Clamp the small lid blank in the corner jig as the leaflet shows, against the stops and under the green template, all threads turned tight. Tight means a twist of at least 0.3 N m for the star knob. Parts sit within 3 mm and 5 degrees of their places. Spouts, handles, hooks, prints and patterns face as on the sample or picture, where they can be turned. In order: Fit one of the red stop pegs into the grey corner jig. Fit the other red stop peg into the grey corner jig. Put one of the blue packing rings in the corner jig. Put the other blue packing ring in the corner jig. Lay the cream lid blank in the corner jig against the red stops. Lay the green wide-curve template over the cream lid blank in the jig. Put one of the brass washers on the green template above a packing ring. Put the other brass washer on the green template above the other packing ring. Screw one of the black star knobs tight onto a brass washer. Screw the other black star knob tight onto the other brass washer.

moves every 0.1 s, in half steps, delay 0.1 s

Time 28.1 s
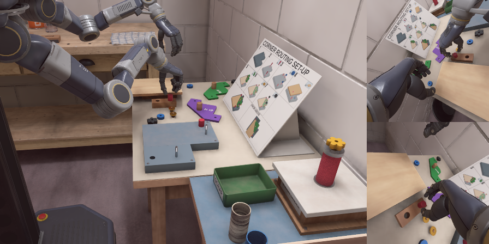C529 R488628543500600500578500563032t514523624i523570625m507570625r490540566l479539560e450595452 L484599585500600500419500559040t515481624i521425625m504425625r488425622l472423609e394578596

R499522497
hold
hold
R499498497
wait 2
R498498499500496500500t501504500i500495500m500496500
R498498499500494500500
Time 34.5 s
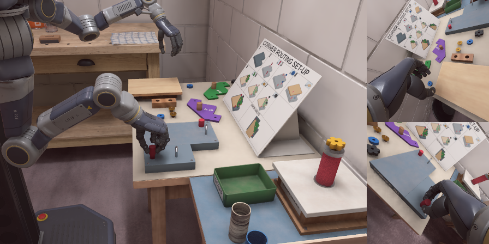C529 R480628441500600500591500541013t515531624i523559626m506559625r490543556l478542551e394620429 L484599585500600500419500559040t515481624i521425625m504425625r488425622l472423609e395578596

R498516499t503533485i497482492m499485492
R498520499t504534485i497480492m499483492
R498520499
R498520499
R498520499t505535484i496483492
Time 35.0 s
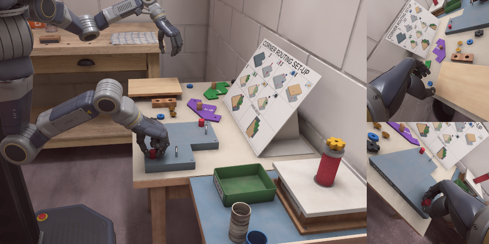C529 R480632441501600500591500541011t514531624i525556625m506558625r490543556l478542551e391620431 L484599585500600500419500559040t515481624i521425625m504425625r488425622l472423609e395578596

R498520499
hold
hold
hold
hold
R498510499501496503500t503519494i497492497m500491496
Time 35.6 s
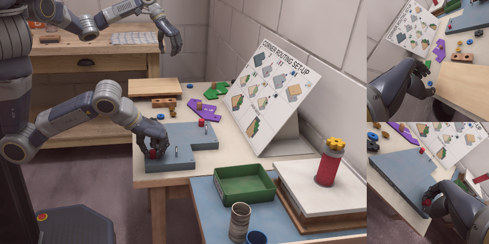C529 R480632441501600500591499541010t513532624i526555625m506558625r490543556l478542551e391620432 L484599585500600500419500559040t515481624i521425625m504425625r488425622l472423609e395578596

R498502499t500499500i500499500m500499500
R500500500501498503500t500498500i500501500m500501500
Rt500498500i500502500m500503500
R497500498502502501500t500498500i500504500m500504500
R497496498500504500500t500494500i500511500m500509500r500499502l500499501
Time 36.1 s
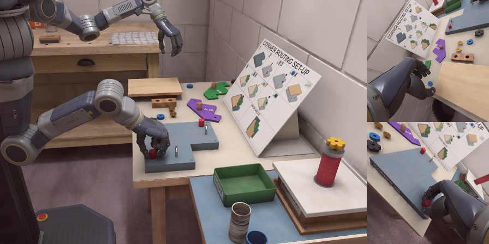C529 R480632441500600500591500542016t513528624i526557625m506560625r490543556l478542551e392620431 L484599585500600500419500559040t515481624i521425625m504425625r488425622l472423609e395578596

R498474499t501489500i500516500m500513500r501497503l500500503
R500454504500498500500t501493500i499513500r500498506l500499503
R500458528501484498500t501497500i498507500r500499504l501498506
R499472555500470500500r500500503
R499486566500466500500r500500502l500500503e543496458
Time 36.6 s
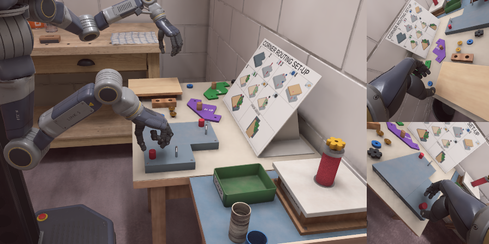C529 R480625444500600500589500545040t514519624i525573625m506574625r490540561l478540555e397621426 L484599585500600500419500559040t515481624i521425625m504425625r488425622l472423609e395578596

R499498571502464501500r500500502l500500502
R497502570502464501500r500500502
R497502570501464498500r500500502
R500502569501464498500r500500502
R500502569502464501500
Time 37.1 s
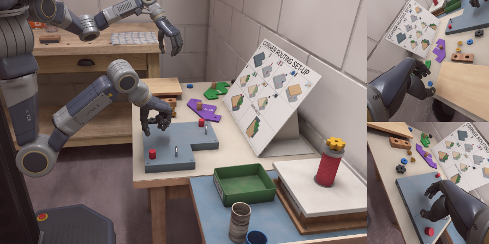C529 R480624462499600500571501570040t514519624i524574625m506574625r490540564l478539559e409619417 L484599585500600500419500559040t515481624i521425625m504425625r488425622l472423609e395578596

R500504569502464501500
R499504571501464498500
R499502571501464498500
R498502568502464501500
R498502568502464501500e566470505
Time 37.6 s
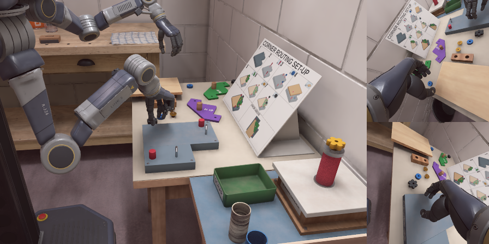C529 R480625484500600499540501592040t514519624i524574625m506574625r490540566l478539559e425614414 L484599585500600500419500559040t515481624i521425625m504425625r488425622l472423609e395578596

R500502569503464499500
R500502569503464499500
R498504568501464498500
R498504568501464498500
R499506566502466501500
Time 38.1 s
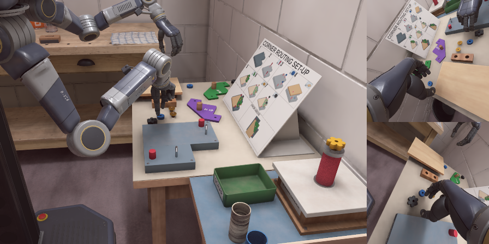C529 R480626503500600499505501600040t514519624i524574625m506574625r490540566l478539559e443605419 L484599585500600500419500559040t515481624i521425625m504425625r488425622l472423609e394578596

R499514550502474501500
R499522530503484499500
R499516511
R497504501501498498500
hold
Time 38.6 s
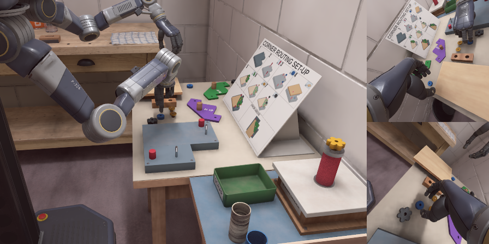C529 R480630515499600500485500599040t514519624i524574625m506574625r490540566l478539559e450601427 L484599585500600500419500559040t515481624i521425625m504425625r488425622l472423609e394578596

R499498497500500500500
R499500497
hold
hold
hold
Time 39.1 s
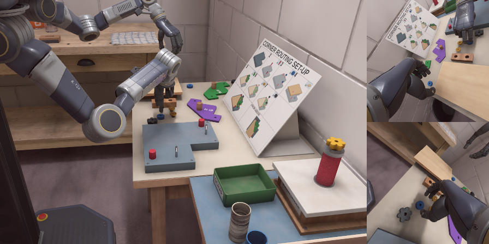C529 R480630515500600500484500599040t514519624i524574625m506574625r490540566l478539559e450601427 L484599585500600500419500559040t515481624i521425625m504425625r488425622l472423609e394578596

R498518499
R498540499
R497546498
R499538497
R499522497
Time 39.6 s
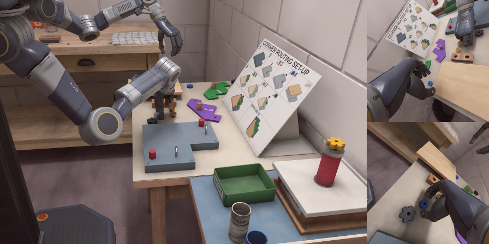C529 R480638515500600500484500599040t514519624i524574625m506574625r490540566l478539559e447603427 L484599585500600500419500559040t515481624i521425625m504425625r488425622l472423609e394578596

hold
hold
Rt501500500m501500500
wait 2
R497500498500498500500t500505500i500496500m500496500
R497500498500496500500
Ri500496500m500496500
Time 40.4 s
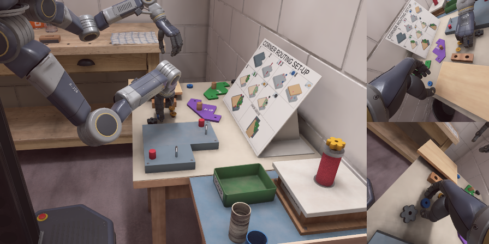C529 R480640515500600500484500599038t515520624i524573625m507573625r490540566l478539559e446603427 L484599585500600500419500559040t515481624i521425625m504425625r488425622l472423609e394578596

R499500497500500500500t500504500i500496500m500496500
R501500498500502500500t500504500i500496500m500496500
Rt500505500i500496500m500496500
R498500499t500505500i500496500m500496500
Rt500505500i500496500m500496500
